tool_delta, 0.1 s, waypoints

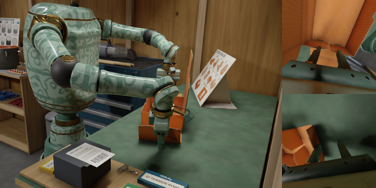R 85 405 793, 5 94 33, -14 34 -93, 52. L 140 359 1192, -1 100 -1, -99 -1 15, 52. Base. Camera 450, 1 29 96, 100 -3 0

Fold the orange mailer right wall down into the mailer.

R501474517526500500501 L499500507498500500501 B500500500
